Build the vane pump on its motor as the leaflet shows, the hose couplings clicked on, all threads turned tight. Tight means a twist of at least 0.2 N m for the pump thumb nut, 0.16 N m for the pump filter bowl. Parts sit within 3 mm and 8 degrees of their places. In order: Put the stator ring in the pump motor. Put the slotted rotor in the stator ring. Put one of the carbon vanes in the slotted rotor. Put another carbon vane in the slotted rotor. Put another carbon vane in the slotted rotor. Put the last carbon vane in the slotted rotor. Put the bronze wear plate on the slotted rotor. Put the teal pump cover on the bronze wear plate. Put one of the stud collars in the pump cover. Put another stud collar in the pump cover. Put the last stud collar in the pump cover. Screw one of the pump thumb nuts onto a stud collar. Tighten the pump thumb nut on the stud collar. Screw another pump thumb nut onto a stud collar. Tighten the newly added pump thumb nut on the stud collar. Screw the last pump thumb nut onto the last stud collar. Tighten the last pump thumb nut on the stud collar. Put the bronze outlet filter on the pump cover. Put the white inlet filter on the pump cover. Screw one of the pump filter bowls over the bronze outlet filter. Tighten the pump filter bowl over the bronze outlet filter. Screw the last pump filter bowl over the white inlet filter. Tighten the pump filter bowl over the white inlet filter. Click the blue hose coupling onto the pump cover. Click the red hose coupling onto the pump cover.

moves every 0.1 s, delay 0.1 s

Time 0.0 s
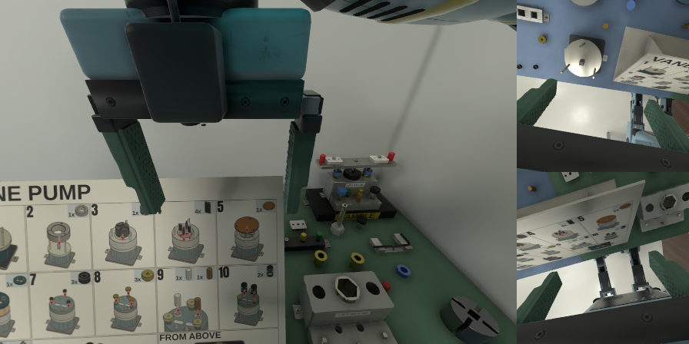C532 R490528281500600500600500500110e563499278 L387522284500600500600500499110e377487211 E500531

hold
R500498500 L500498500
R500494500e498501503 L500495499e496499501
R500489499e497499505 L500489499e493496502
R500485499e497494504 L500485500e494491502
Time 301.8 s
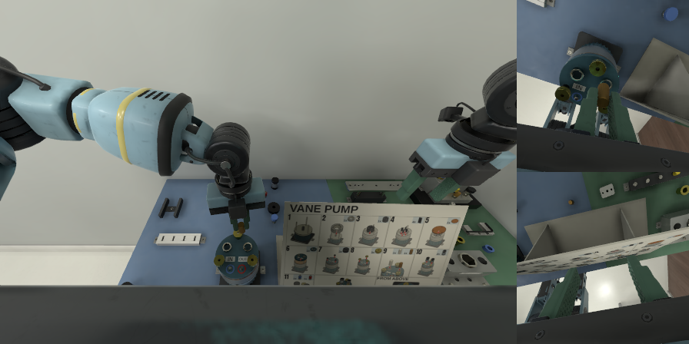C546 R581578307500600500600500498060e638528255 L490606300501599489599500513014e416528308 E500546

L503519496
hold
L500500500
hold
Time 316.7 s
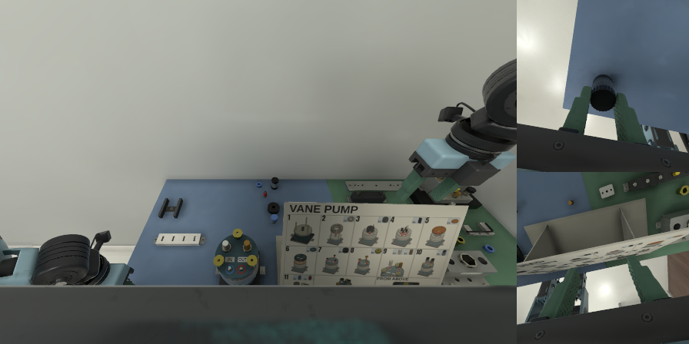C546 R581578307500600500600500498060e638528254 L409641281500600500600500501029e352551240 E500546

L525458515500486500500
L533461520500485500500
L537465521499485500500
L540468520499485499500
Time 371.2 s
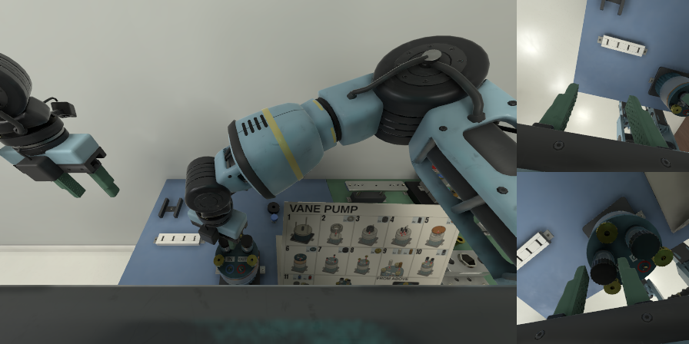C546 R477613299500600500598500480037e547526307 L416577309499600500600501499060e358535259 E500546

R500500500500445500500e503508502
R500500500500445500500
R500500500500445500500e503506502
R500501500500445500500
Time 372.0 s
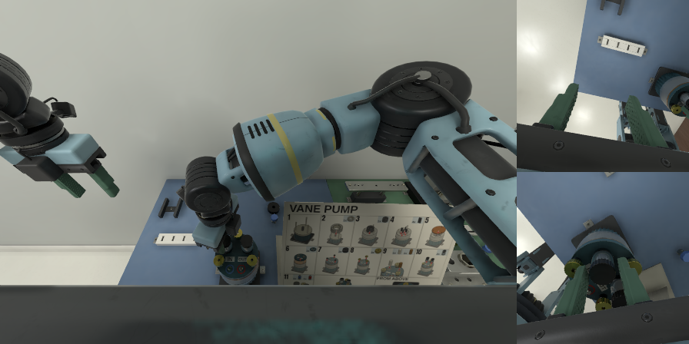C546 R477613299499600500510500600037e550533309 L416577309499600500600501499060e358535259 E500546

R500500500501445500500
R500500500501445500500
R500501500500445500500e501505501
R500500500500445500500
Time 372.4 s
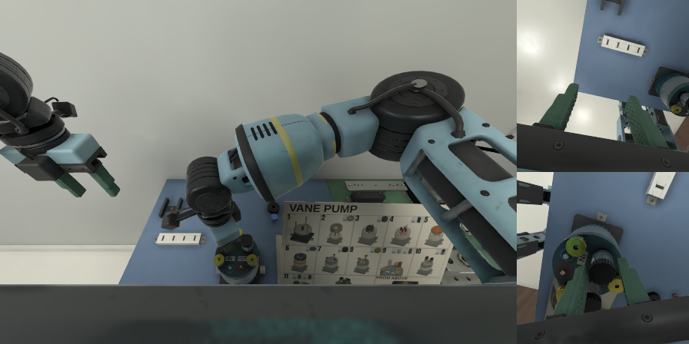C546 R477613299500600500433500574037e551535310 L416577309499600500600501499060e358535260 E500546

R500500500500445500500
R500500500500445500500e501503501
R500500500500445500500
R500500500500448500500
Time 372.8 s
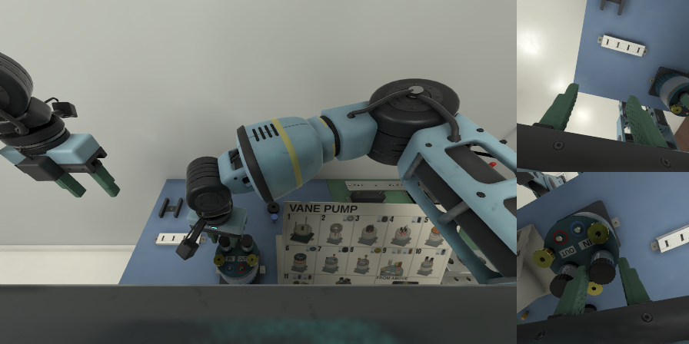C546 R477613299500600500400500500037e551537310 L416577309499600500600501499060e358535259 E500546

R500500500500468500500
R500500500500489500500
hold
R500500500500500500489
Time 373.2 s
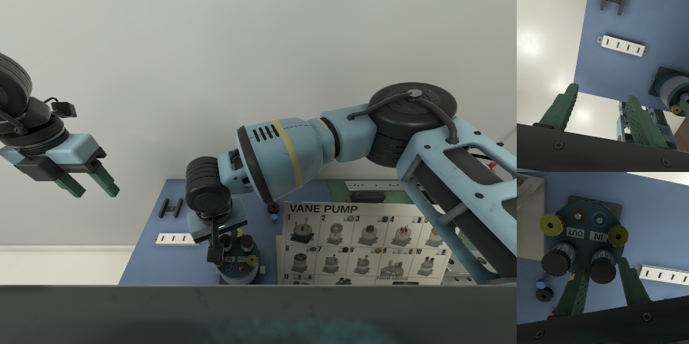C546 R477613299500600500408500461037e551538310 L416577309499600500600501499060e358535259 E500546

hold
hold
hold
R500500500500504500500e500496500
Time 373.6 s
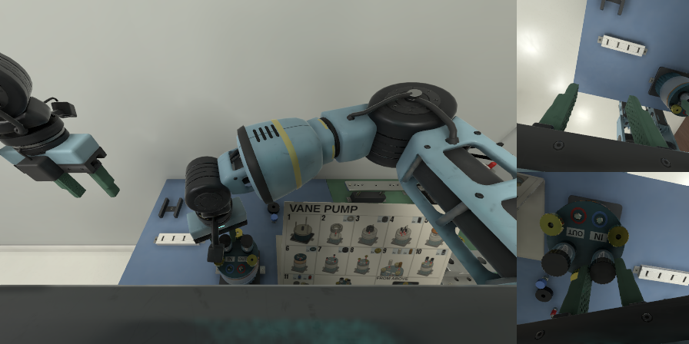C546 R477613299500600500408500461030e551538310 L416577309499600500600501499060e358535259 E500546

R500500500500523500496e499495499
R500500500500544500500
R500500500500553500500
R500500500500555500500e499495500
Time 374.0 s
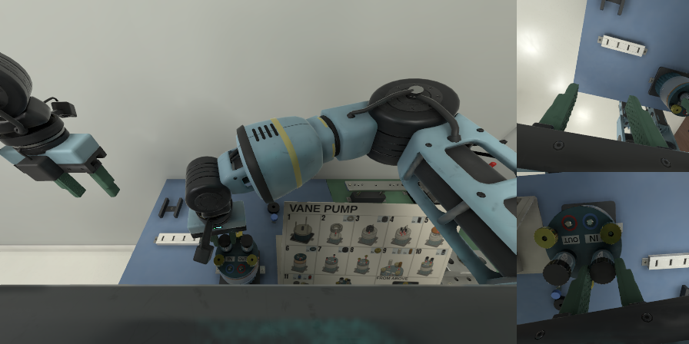C546 R477613299500600500400500505029e551537310 L416577309499600500600501499060e358535260 E500546

R500500500500555500500
R499500500500555500500
R499500500500556500500e498494498
R499500500500556500500
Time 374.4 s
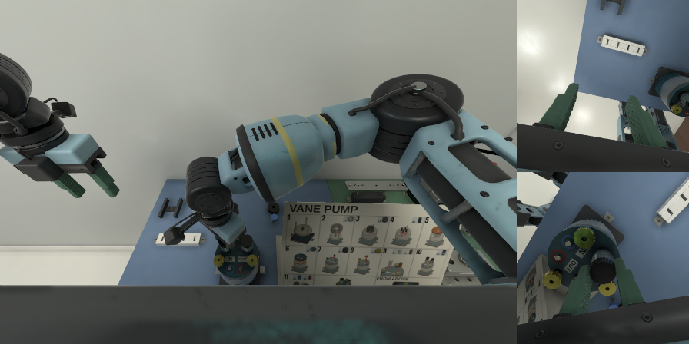C546 R477613299500600500436500577029e550534309 L416577309499600500600501499060e358535259 E500546

R499500500500555500500
R499500500500555500500e498494499
R499500501500555500500
R499500501500555500500e497493499
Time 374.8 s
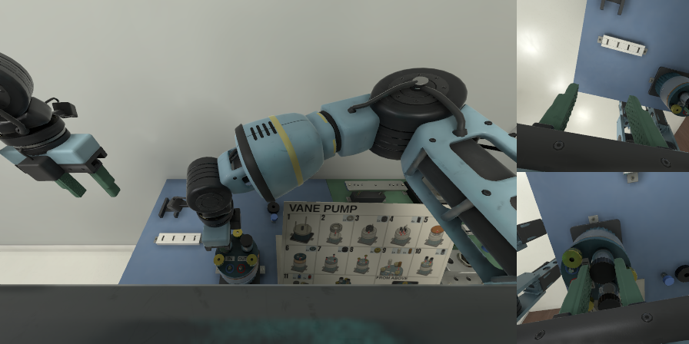C546 R477613299500600500515500599029e550532309 L416577309499600500600501499060e358535260 E500546

R499500501500556500500
R499500501500556500500
R499500501500555500500e497492498
R499500501500555500500
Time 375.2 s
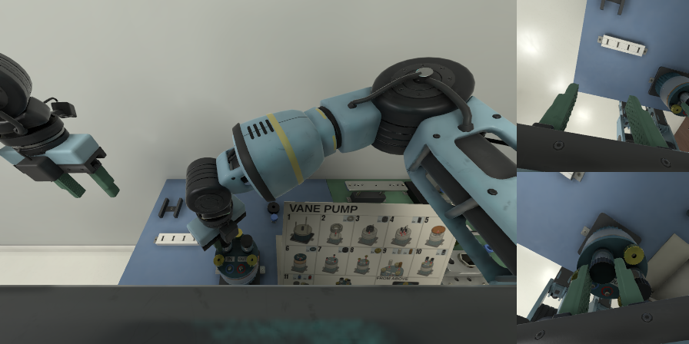C546 R477613299500600500584500555029e548529308 L416577309499600500600501499060e358535259 E500546

R499500501500555500500e497491497
R499500501500555500500
R499500501500555500500e497491497
R500500501500556500500
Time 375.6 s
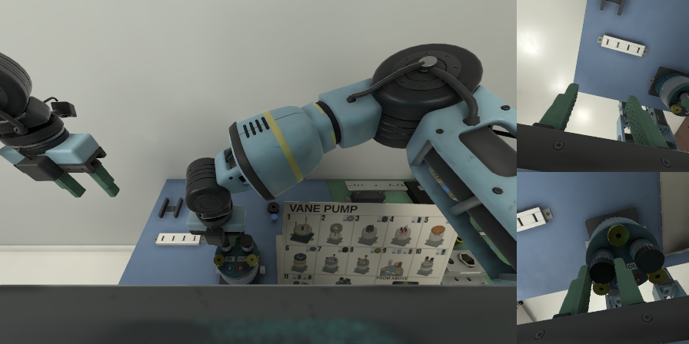C546 R477613299500600500597500475029e547526307 L416577309499600500600501499060e358535260 E500546

R500500501500556500500e496490497
R500500501500551500510
R500500501500532500508
hold
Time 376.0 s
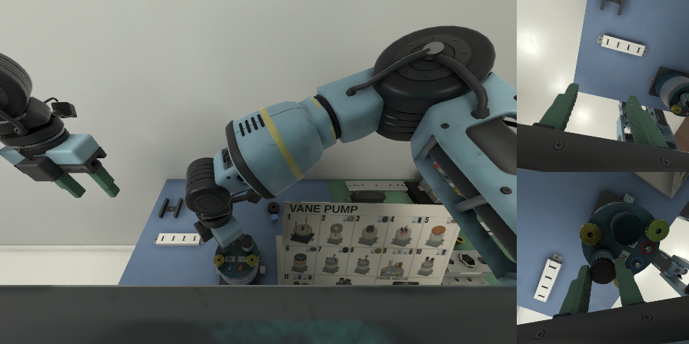C546 R477613299500600500552500415038e546522306 L416577309499600500600501499060e358535259 E500546

hold
R500500500500500500500
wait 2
R500500500500477500500e501502501
R500500500500454500500
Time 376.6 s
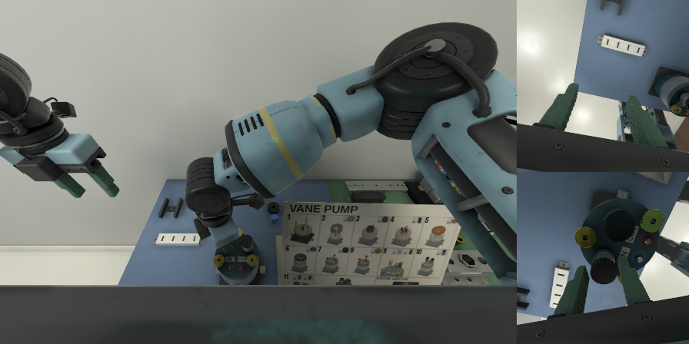C546 R477613299500600500552500415037e546523306 L416577309499600500600501499060e358535259 E500546

R500500500500446500500
R500500500500446500500e504509503
R500500500500446500500
R500500500500446500500e503507502
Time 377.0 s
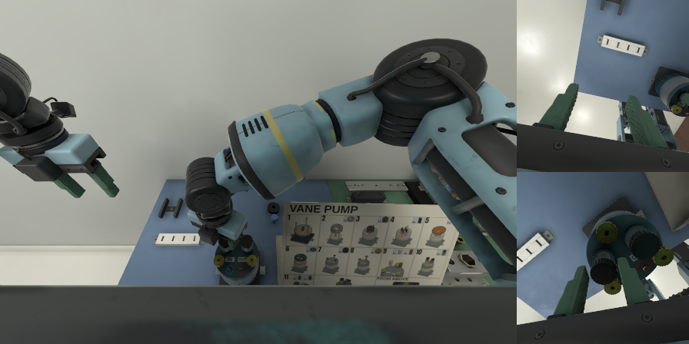C546 R477613299500600500598500479037e547527307 L416577309499600500600501499060e358535259 E500546

R500501500500445500500
R500500500500445500500
R501500500500446500500e503506501
R500500500500446500500
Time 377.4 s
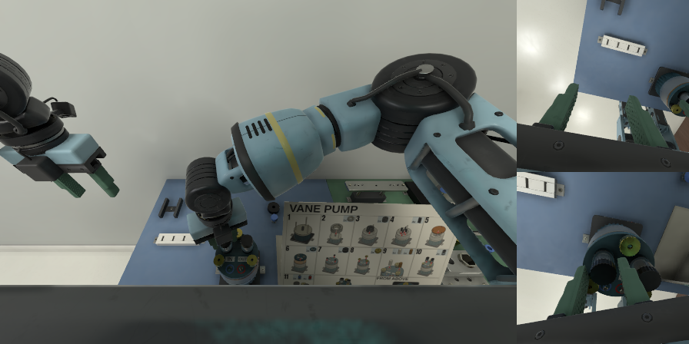C546 R477613299500600500582500558037e549530308 L416577309499600500600501499060e358535259 E500546

R500500500500446500500
R500501500500446500500e502506502
R500500500500445500500
R500500500500445500500e501503501
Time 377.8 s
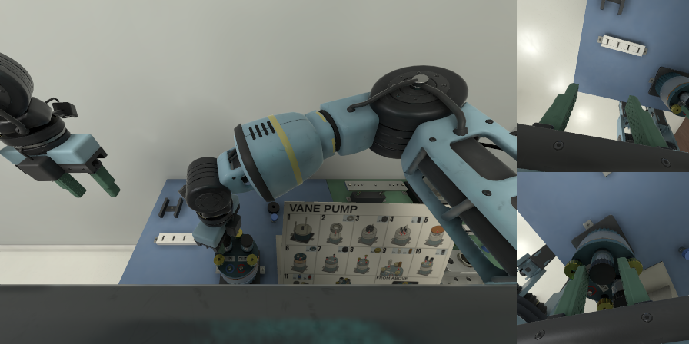C546 R477613299500600500513500599037e550533309 L416577309499600500600501499060e358535259 E500546

R500500500500446500500
R500500500500446501500
R500500500500446501500e502504501
R500500500500449500500
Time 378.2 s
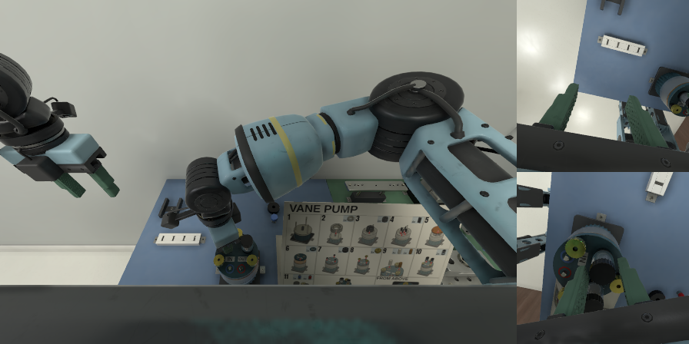C546 R477613299499600500436500577037e551535310 L416577309499600500600501499060e358535259 E500546

R500500500500468500500
R500500500500489500500
hold
R500500500500500500486
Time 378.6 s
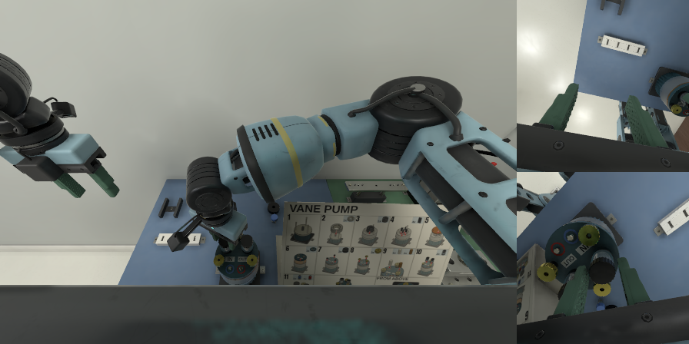C546 R477613299500600500412500547037e551536310 L416577309499600500600501499060e358535259 E500546

hold
hold
R499500500
R499500500500504500500
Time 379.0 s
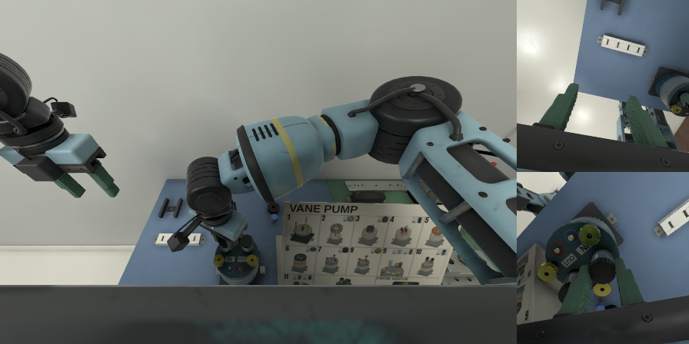C546 R477613299500600500412500547029e551536310 L416577309499600500600501499060e358535259 E500546

R499500500500521500500
R499500500500540500500e498495499
R499500500500549500500
R499500500500550500500
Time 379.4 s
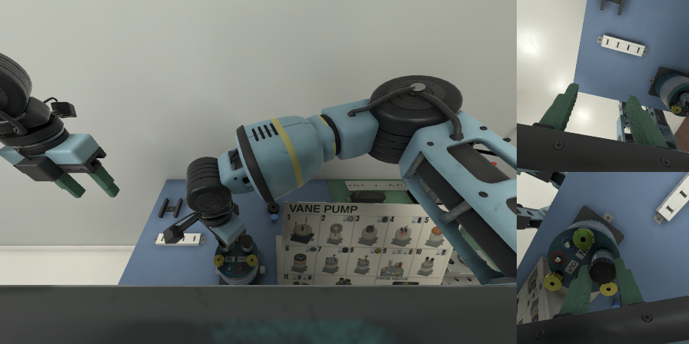C546 R477613299500600500430500572029e550535309 L416577309499600500600501499060e358535259 E500546

R499500500500550500500e498494499
R499500500500551500500
R499500501500551500500
R499500501500550500500e497495498
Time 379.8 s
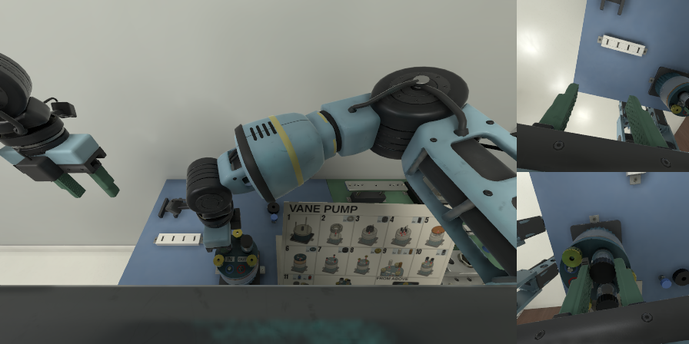C546 R477613299500600500509500600029e550533309 L416577309499600500600501499060e358535259 E500546

R499500501500550500500
R499500501500551500500e497493498
R499500501500551500500
R499500501499550500500e497494499
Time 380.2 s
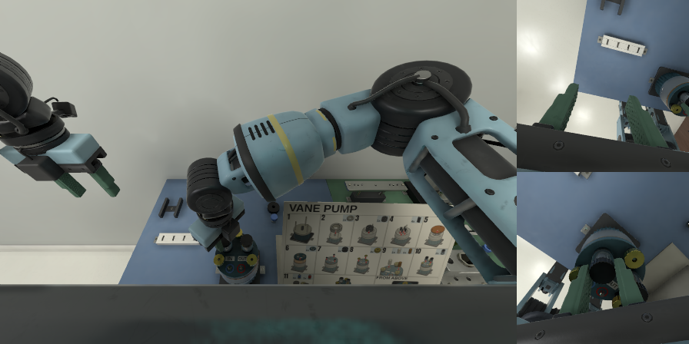C546 R477613299500600501575500566029e549530309 L416577309499600500600501499060e358535260 E500546

R499500501499550500500
R499500501500549500500
R499500501500538500500e497494498
R500500502500526500500
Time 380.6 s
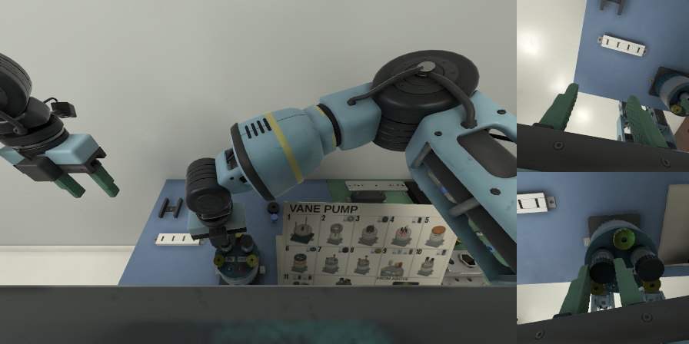C546 R477613298500600500600500507029e548528308 L416577309499600500600501499060e358535259 E500546

R500500502500521500500
R500500501500519500500
R500500501500512500500
hold
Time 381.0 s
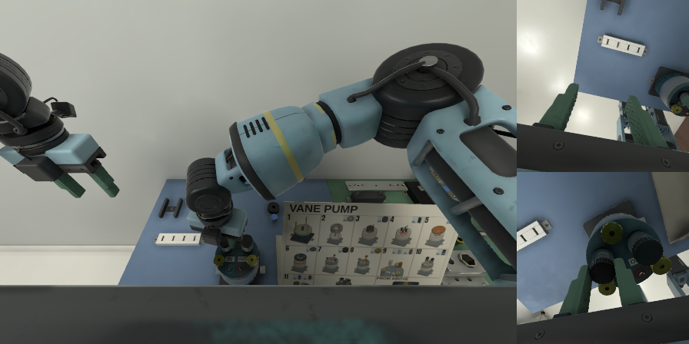C546 R477613299500600500596500471029e547527307 L416577309499600500600501499060e358535259 E500546

hold
R500500501500511500500
R500500501500521500500
R500500501500516500500
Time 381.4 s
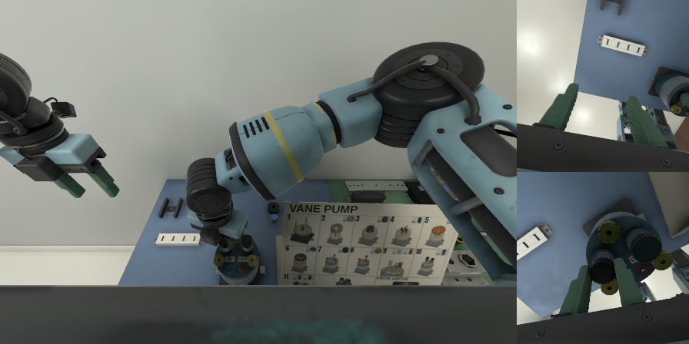C546 R477613299500600500591500459029e547526307 L416577309499600500600501499060e358535259 E500546

Re498496498
hold
hold
R500500501500501500510
